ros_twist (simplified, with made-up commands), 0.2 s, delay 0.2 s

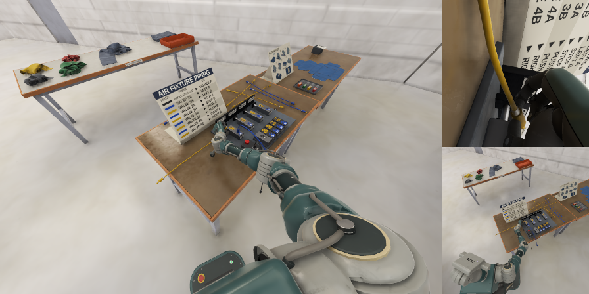R 745 -327 905, 38 -80 -46, 92 35 16, 1, tips 17 35 105, 20 58 109, 7 43 66, -10 40 59, -21 37 55. Base. Head -23 50. Camera 125 -34 1561, 58 -25 -77, -39 -92 0

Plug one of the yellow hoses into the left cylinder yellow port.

twist: {linear: {x: 0.000, y: 0.000, z: 0.000}, angular: {x: 0.00, y: 0.00, z: 0.00}}
gripper: {position: 0.005}
thumb: {thumb_x: 0.000, thumb_y: -0.013, thumb_z: -0.003}
index: {index_x: 0.000, index_y: 0.007, index_z: 0.000}
middle: {middle_x: 0.000, middle_y: 0.000, middle_z: 0.000}
ring: {ring_x: 0.000, ring_y: 0.000, ring_z: 0.000}
little: {little_x: 0.000, little_y: 0.000, little_z: 0.000}
cmd_vel: {linear: {x: 0.000, y: 0.000}, angular: {z: 0.00}}
head: {pan: 0.00, tilt: 0.00}
